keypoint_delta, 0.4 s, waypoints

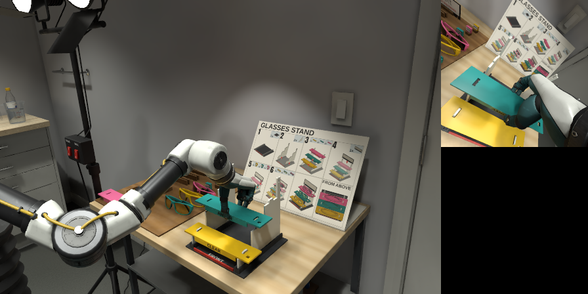R 18 453 819, -1 100 5, 67 -4 74, 53, tips 14 11 124, 24 79 125, 6 80 125, -10 43 56, -22 41 51. Base. Camera 582, -2 31 95, 100 5 0

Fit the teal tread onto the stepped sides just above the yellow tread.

R501505499511500512492501490t501516499i499493500m500492498r500500500l501499501 B500500500
